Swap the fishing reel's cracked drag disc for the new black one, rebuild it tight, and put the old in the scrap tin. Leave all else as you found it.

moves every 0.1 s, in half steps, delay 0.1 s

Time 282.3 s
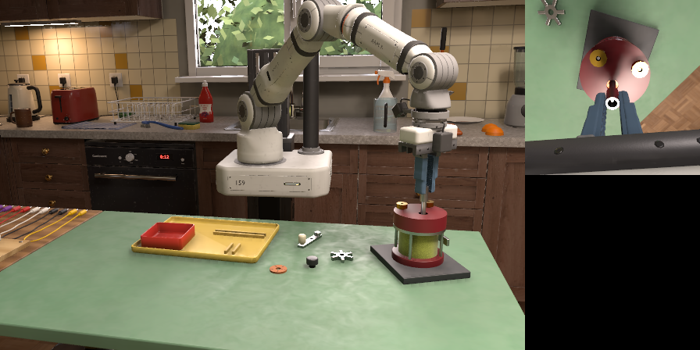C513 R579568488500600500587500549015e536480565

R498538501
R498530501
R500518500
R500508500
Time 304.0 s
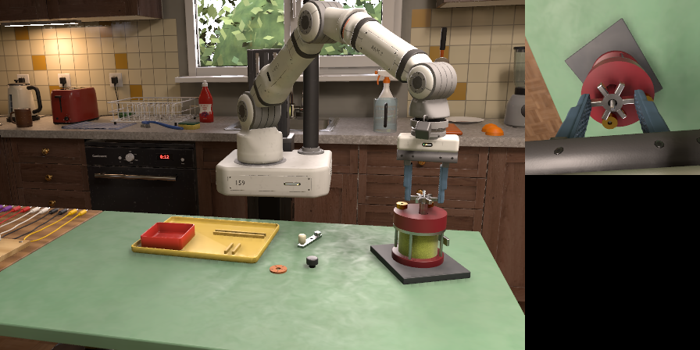C513 R579570488500600500406500533051e536481565

R500500500500500500490
R500500500500508500490
R500500500500548500500
R500500500500594500500
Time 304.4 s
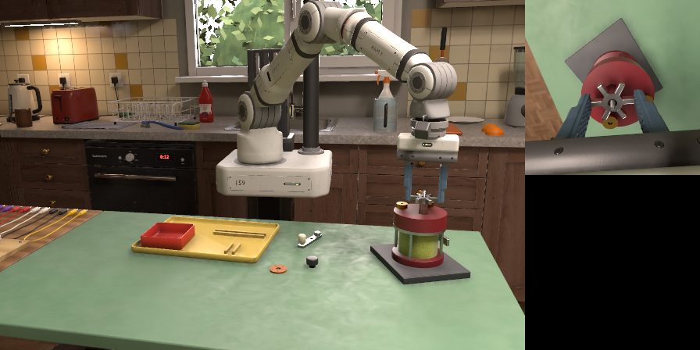C513 R579570488500600500410500544051e536481565

R500500500500620500500
R500500500500624500500
R502500499500624500500
R502500499500624500500
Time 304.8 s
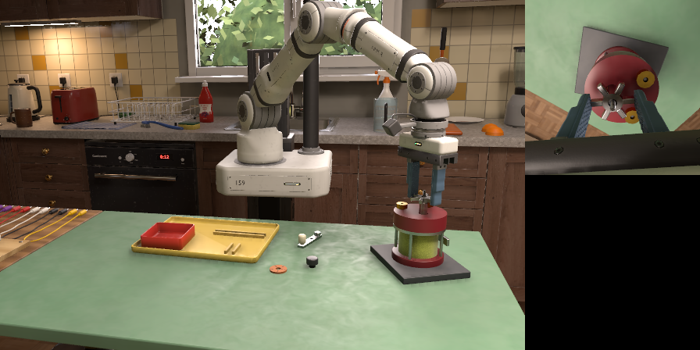C513 R579570488500600500474500597051e536481564

R502500499498626501500
R502500499498626501500
R502500499500624500500
R501500497498624501500
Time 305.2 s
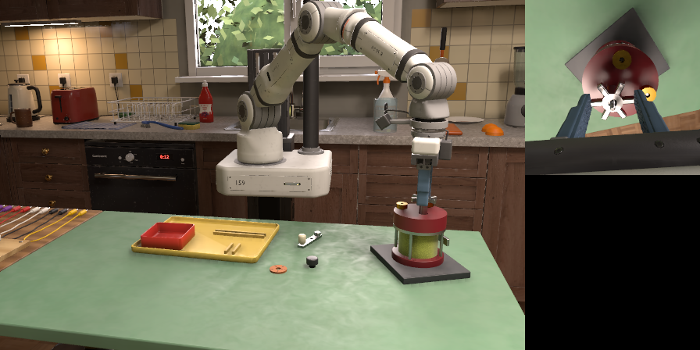C513 R579570488500600500558500582051e536481564

R501500497498624501500
R501500497498626501500
R501500497498626501500
R501500497498624501500
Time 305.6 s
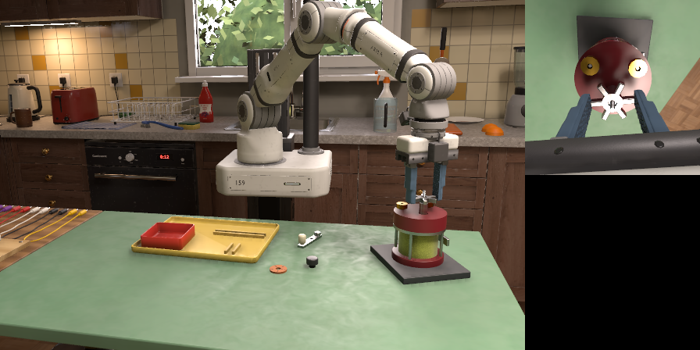C513 R579570488501600500600499508051e536481564

R501500497498624501500
R501500497499624503500
R499500498499624503500
R499500498499624503500
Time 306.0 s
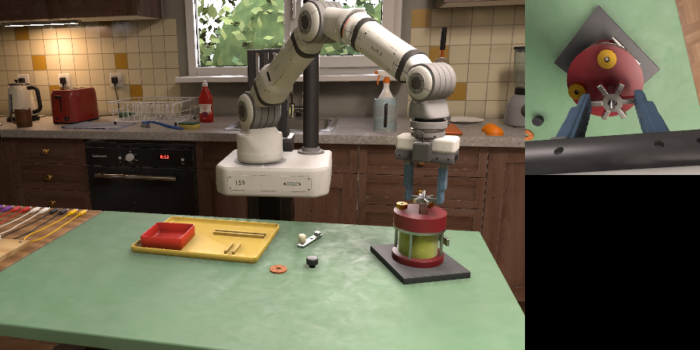C513 R579570488501600500571499429051e536481565

R499500498499626503500
R499500498501626502500
R499500498501624502500
R499500498500624500500
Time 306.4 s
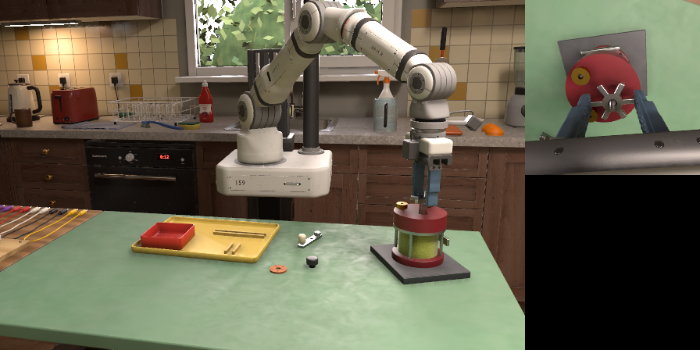C513 R579571488500600500491500400051e536481565

R499500498500624500500
R499500498500618500500
R499500498500578500500
hold
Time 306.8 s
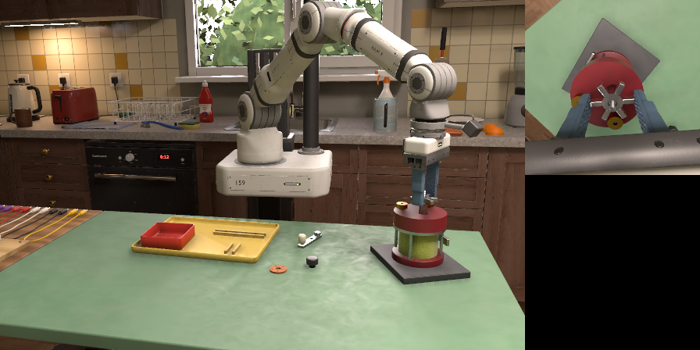C513 R579571488500600500425500433051e536481564

hold
hold
R500500500500500500510
R500500500500500500509
hold
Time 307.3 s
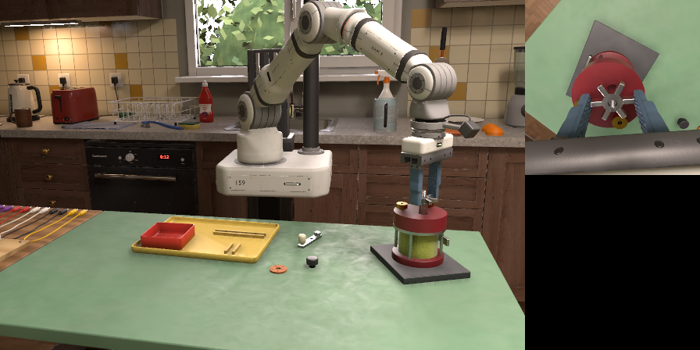C513 R579571488500600500424500436057e536481564

hold
R500500500500472500500
R500500500500426500500
R500500500500392500500
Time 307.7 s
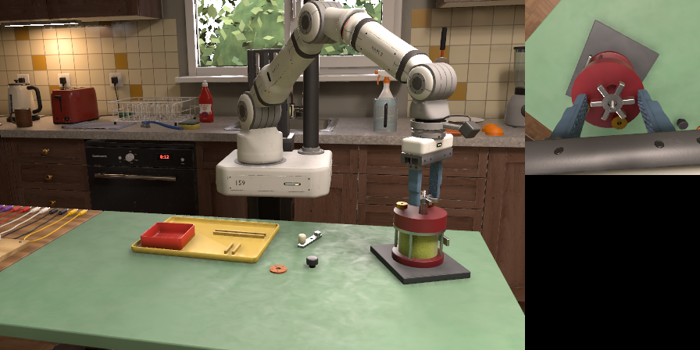C513 R579571488500600500432500426060e536481564

R500498500500378500500
R500498500500376500500
R500498500500376500500
R498500501500376500500
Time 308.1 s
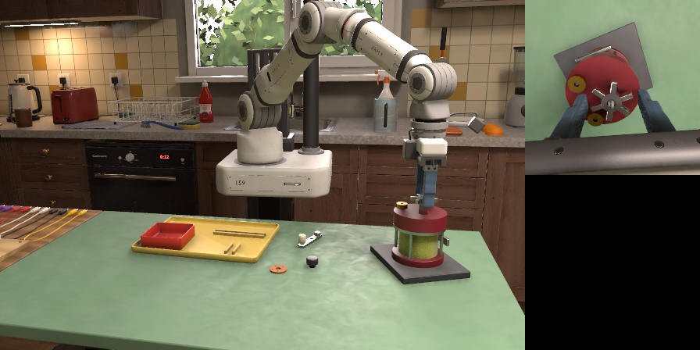C513 R579571488500600500510500401060e536481564

R498500501502376499500
R500500500502376499500
R500500500500376500500
R500500500500374500500
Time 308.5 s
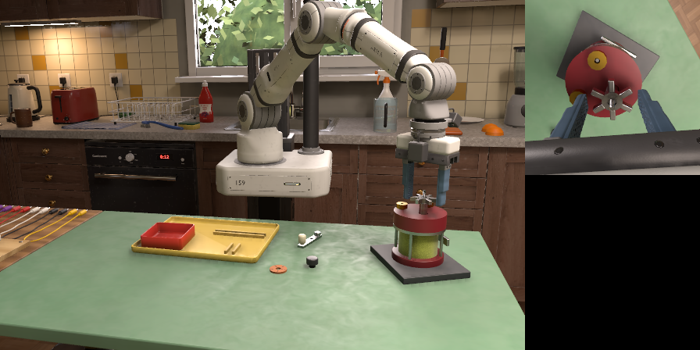C513 R579571488500600500576500435060e536481564

R501498502500374500500
R500500500500376500500
R500500500500376500500
R500500500500376500500
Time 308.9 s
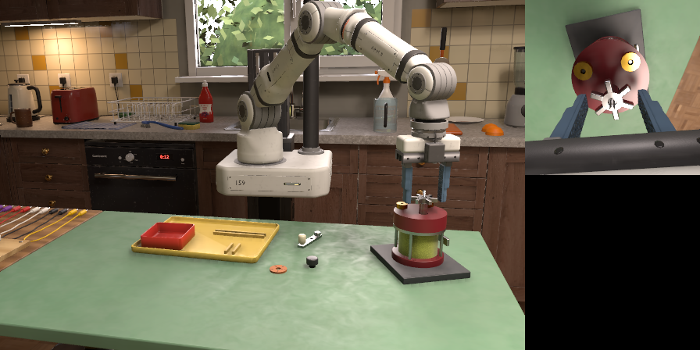C513 R579571488500600500596500527060e536481564

R500498500500376500500
R500500500500376500500
R498498501500376500500
R500500500500376500500
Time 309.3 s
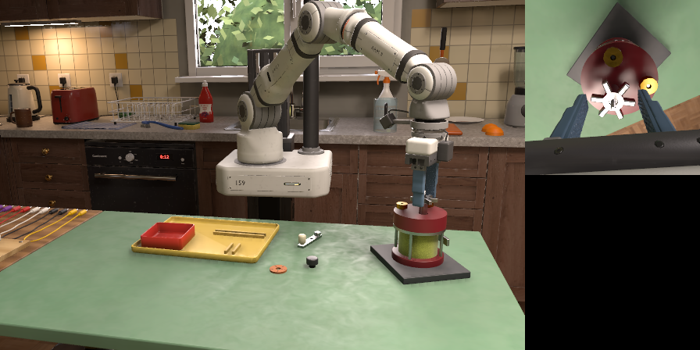C513 R579571488500600500541500591060e536481564

R500500500500376500500
R501500502500374500500
R501498502500374500500
R500498500500376500500
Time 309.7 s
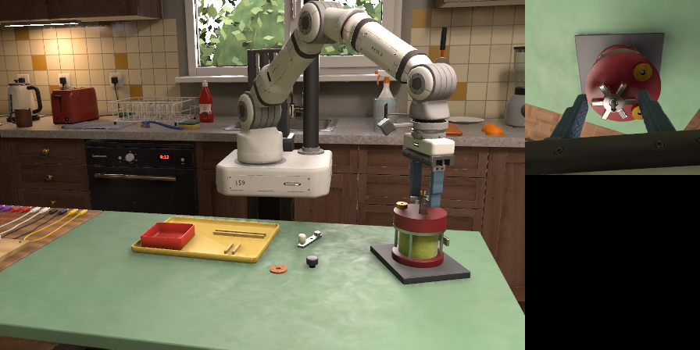C513 R579571488500600500457500590060e536481564

R500500500500376500500
R500500500500402500460
R500500500500448500460
R500498500500484500460
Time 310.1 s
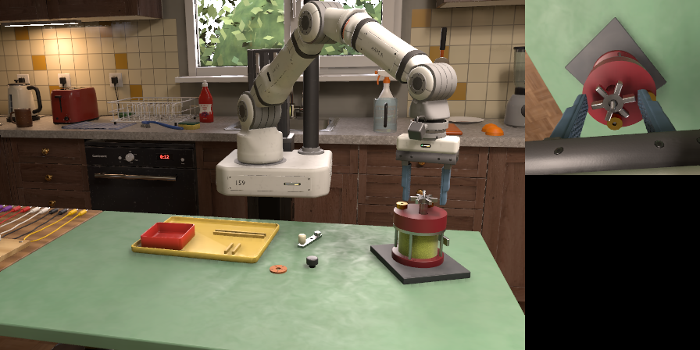C513 R579571488500600500409500541060e536481564

hold
R500500500500500500460
R500500500500502500490
R500500500500528500490
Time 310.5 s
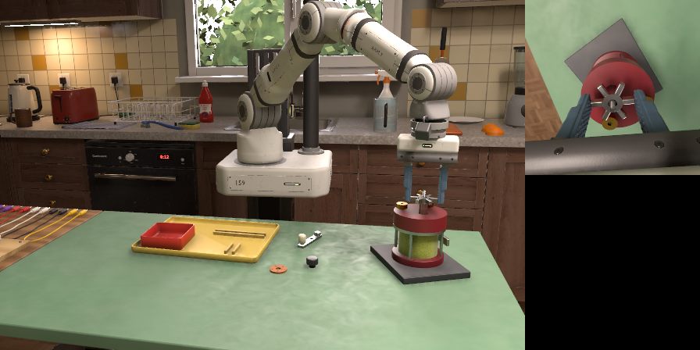C513 R579571488500600500406500534051e536481564

R500500500500572500490
R500500500500608500500
R500500500500622500500
R502500499500624500500
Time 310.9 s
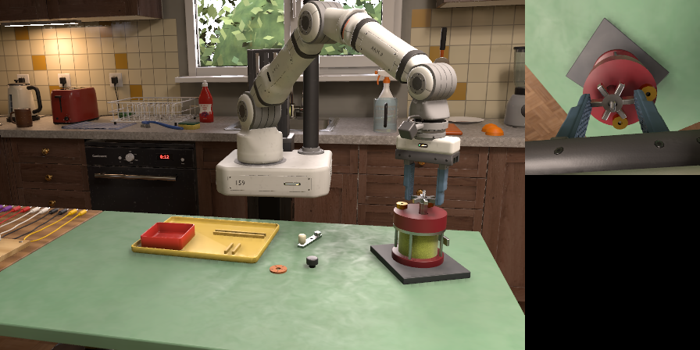C513 R579571488500600500436500577051e536481564

R502500499498624501500
R502500499498626501500
R502500499498626501500
R502500499500624500500
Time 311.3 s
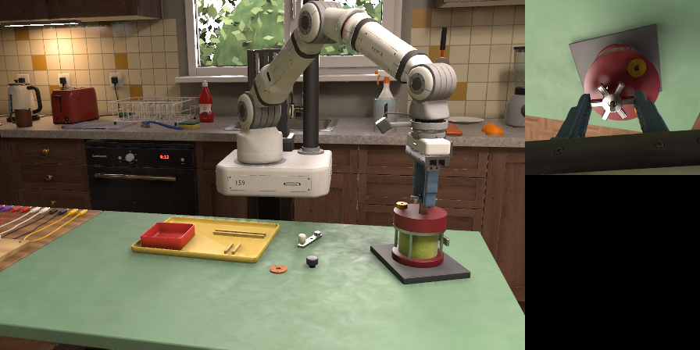C513 R579571488500600500518500598051e536481564

R502500499498624501500
R501500497498624501500
R501500497498624501500
R501500497498624501500
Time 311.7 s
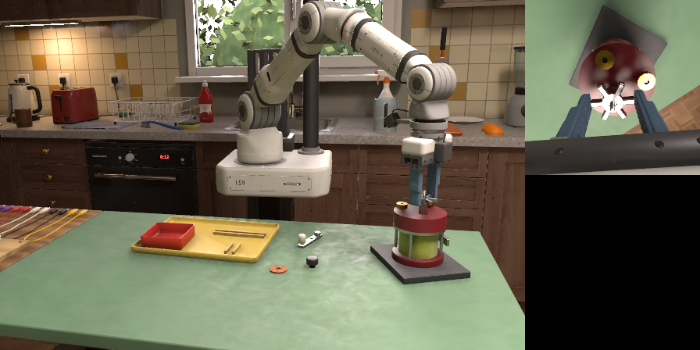C513 R579571489500600501587499550051e536481564

R501500497498626501500
R501500497498626501500
R501500497499624503500
R500500496499624503500
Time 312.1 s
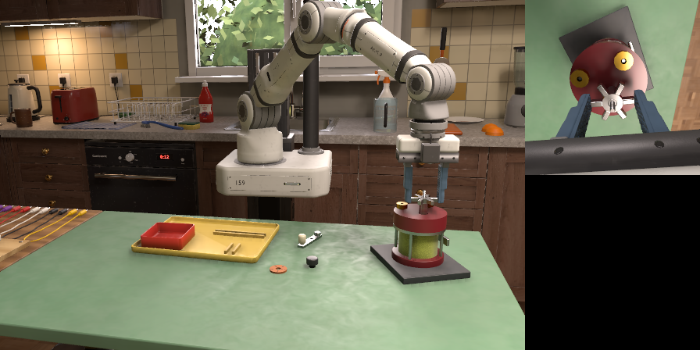C513 R579571489501600500594499465051e536481564

R498500497499624503500
R498500497499624503500
R499500498499624503500
R499500498501624502500
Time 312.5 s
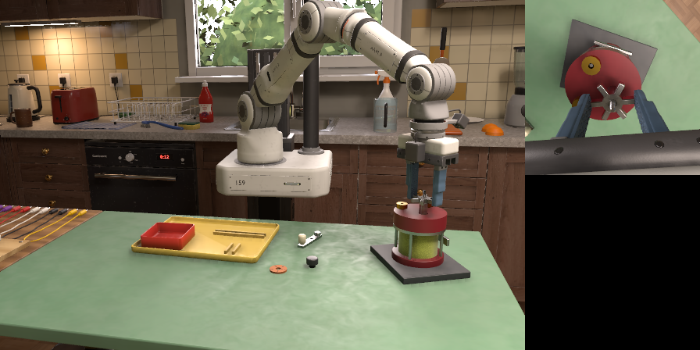C513 R579571488501600500534499406051e536481565

R499500498501624502500
R499500498501626502500
R497500499501626502500
R497500499500598500500
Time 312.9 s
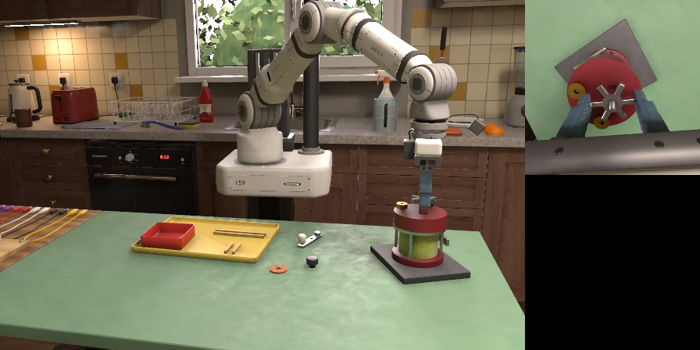C513 R579571488500600500450500414051e536481564

R497500499500552500500
hold
hold
hold
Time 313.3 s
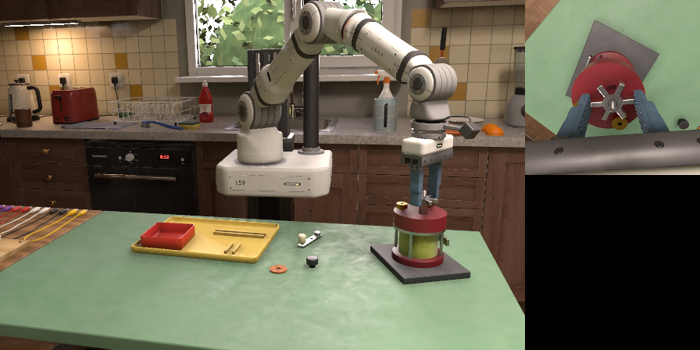C513 R579571488500600500424500435051e536481564

R498500501500500500510
R498500501500500500509
hold
R500498500
hold
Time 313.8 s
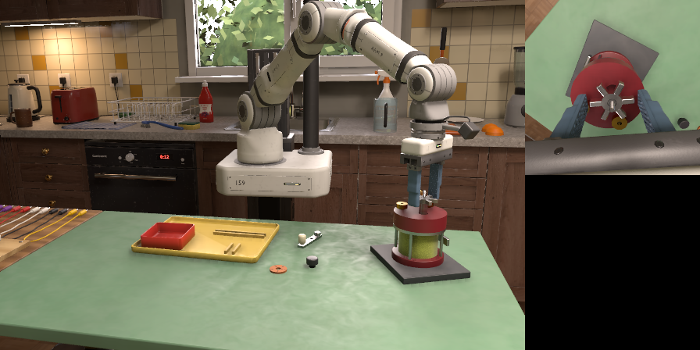C513 R579571488500600500423500436060e536481564

hold
R500500500500472500500
R500500500500426500500
R500500500500390500500
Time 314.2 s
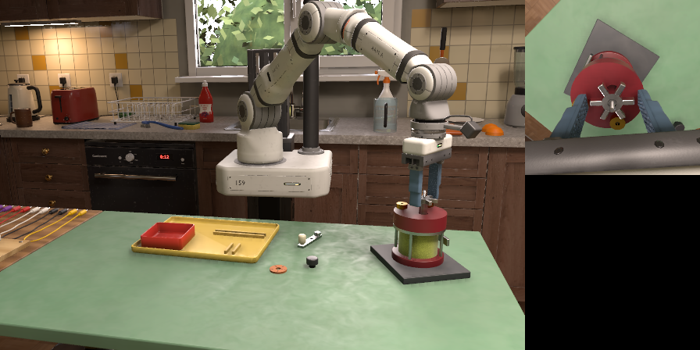C513 R579571488500600500440500420060e536481564

R500500500500378500500
R500500500502376499500
R500500500502376499500
R498500501500376500500
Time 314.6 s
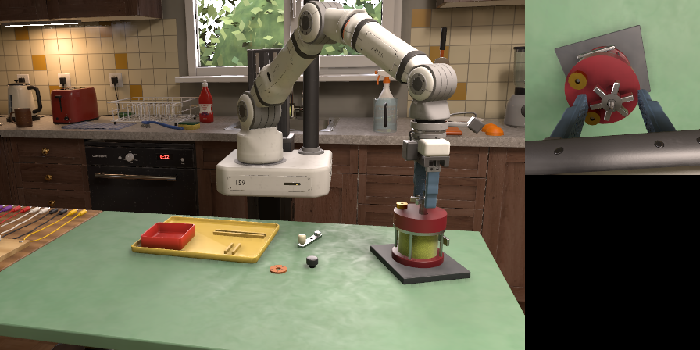C513 R579571488500600500521500402060e536481564

R498498501500376500500
R501498502500374500500
R500500500500374500500
R500500500500376500500
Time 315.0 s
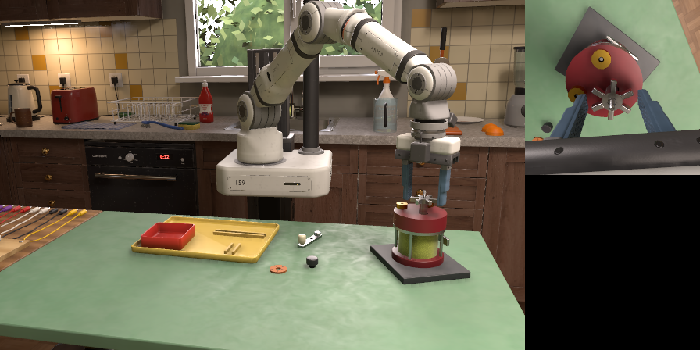C513 R579571488500600500589500454060e536481564

R500498500502376499500
R500500500502376499500
R500500500500376500500
R500500500500376500500
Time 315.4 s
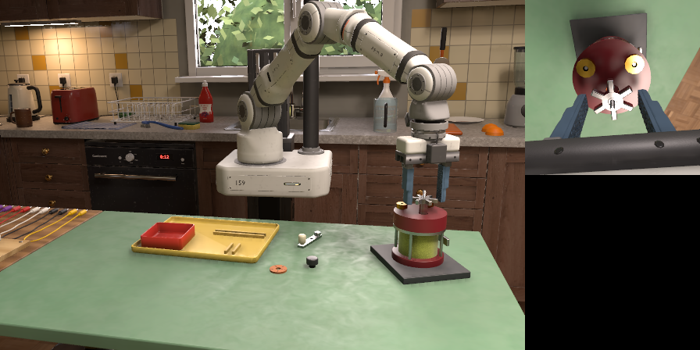C513 R579571488500600500593500538060e536481564

R501498502500374500500
R500500500500374500500
R500500500500376500500
R500500500500376500500
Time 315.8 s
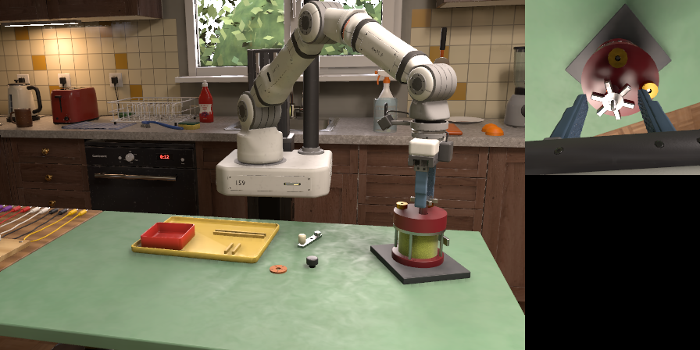C513 R579571488500600500530500595060e536481564

R500500500500376500500
R500498500500376500500
R498498501500376500500
R500498500500374500500
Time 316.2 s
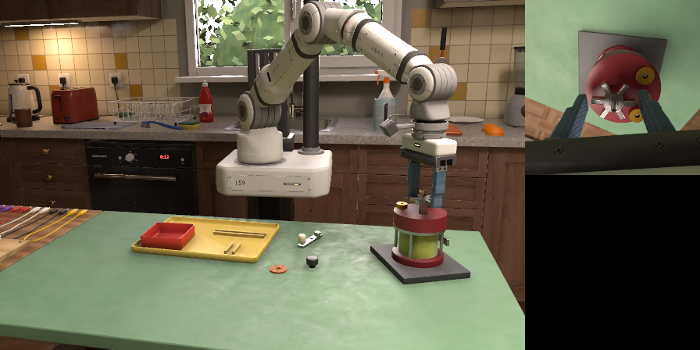C513 R579571488500600500447500585060e536481564

R500500500500374500500
R500500500500402500460
R500500500500448500460
R500500500500484500460
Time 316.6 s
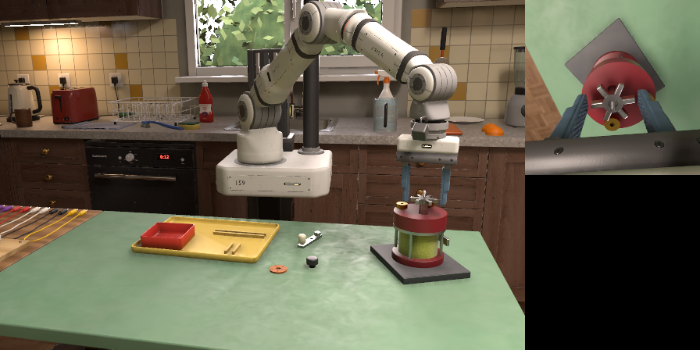C513 R579571488500600500406500534052e536481564

R500500500500498500460
R500500500500502500490
R500500500500502500490
R500500500500528500490
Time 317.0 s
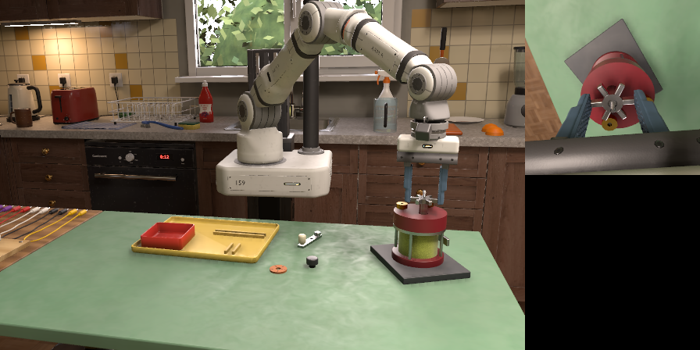C513 R579571488500600500406500533051e536481564

R500500500500574500500
R500500500500610500500
R502500499500624500500
R502500499500626500500
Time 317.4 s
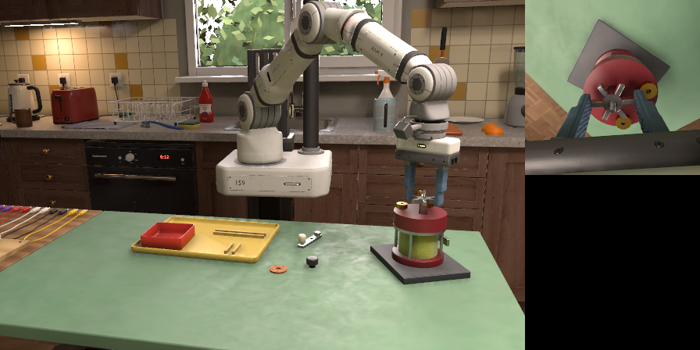C513 R579571488500600500445500584051e536481564

R502500499500626500500
R502500499498626501500
R502500499498626501500
R503500498498626501500
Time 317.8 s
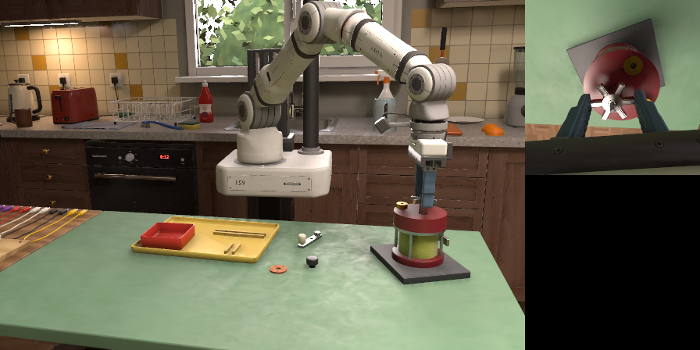C513 R579571488500600500530500595051e536481564

R503500498498626501500
R502500496498626501500
R502500496498626501500
R502500496498628501500
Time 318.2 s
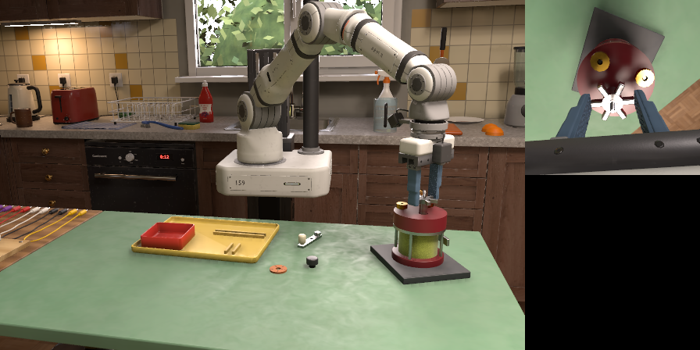C513 R579571489500600501593499538051e536481564

R501500494498628501500
R500500496497626502500
R500500496498626504500
R500500496499626503500
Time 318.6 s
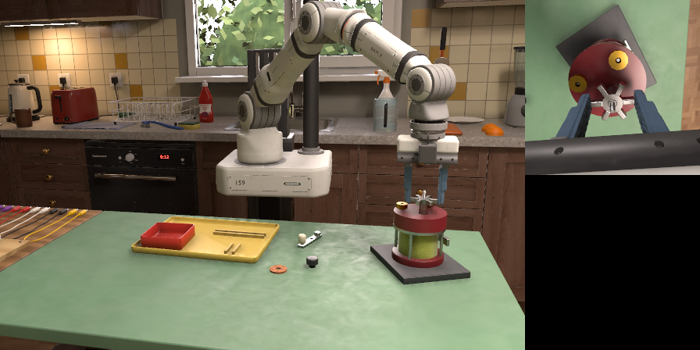C513 R579571489501600500588499452051e536481564

R500500496499626503500
R498500497499600503500
R498500497501554502500
hold
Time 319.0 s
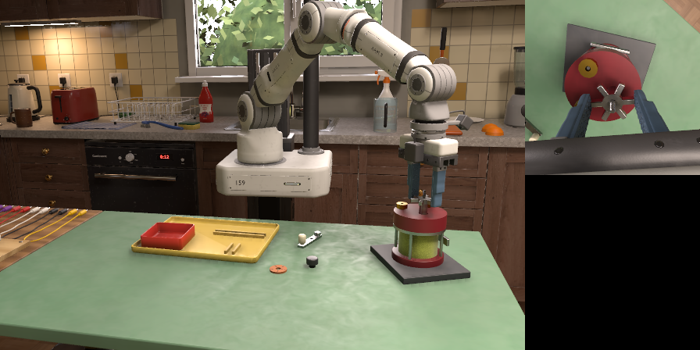C513 R579571488501600500539500408051e536481564

hold
hold
R498500497501524502500
R499500498501550502500
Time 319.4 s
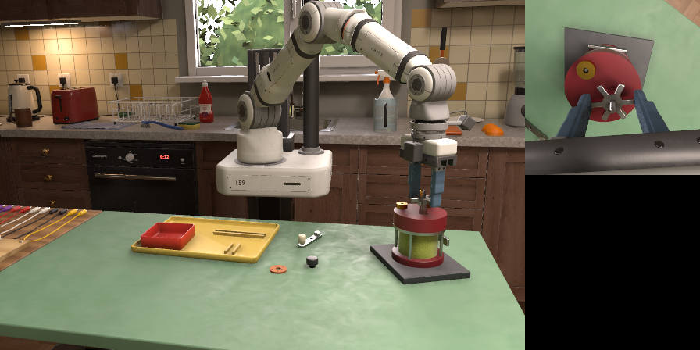C513 R579571488501600500537500407051e536481564

R499500498501562502500
R499500498501560502500
R499500498501540502500
hold
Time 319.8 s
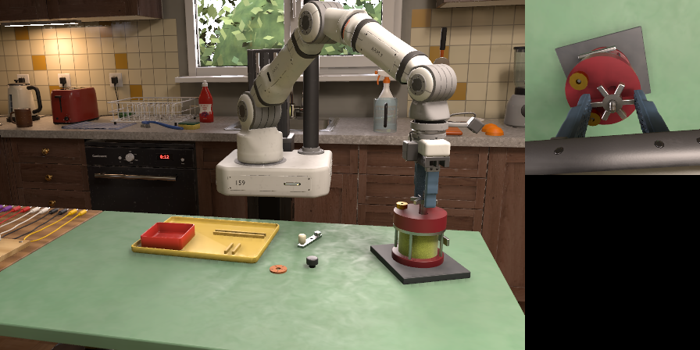C513 R579571488500600500497500400051e536481564

hold
hold
R499500498500498500510
R499500498500498500509
hold
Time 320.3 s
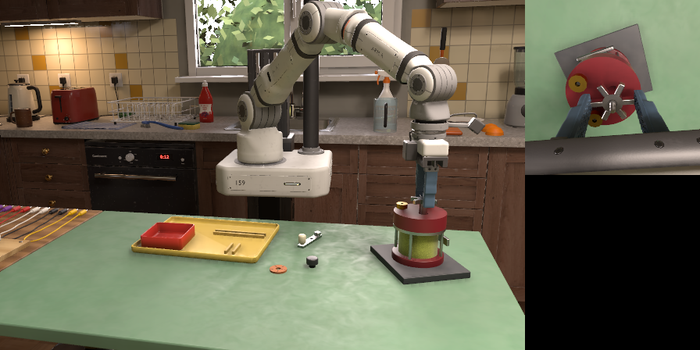C513 R579571488500600500494500400057e536481564

hold
R499498503500476500500
R499498503500434500500
R500498500500402500500
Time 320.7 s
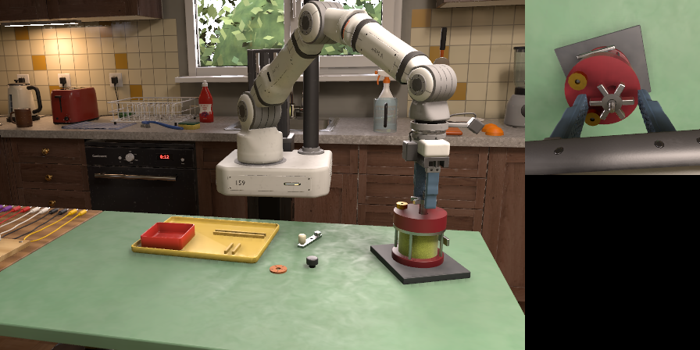C513 R579571488500600500514500401060e536481564

R500500500500390500500
R500500500500388500500
R500500500500388500500
R500500500500388500500
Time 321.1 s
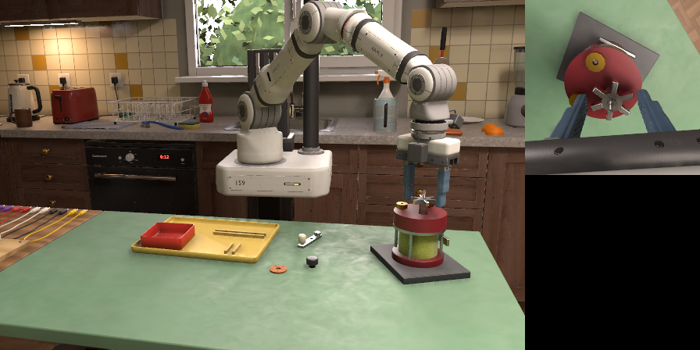C513 R579571488500600500579500439060e536481564

R500500500500388500500
R500500500500388500500
R500498500501388502500
R500500500501386502500
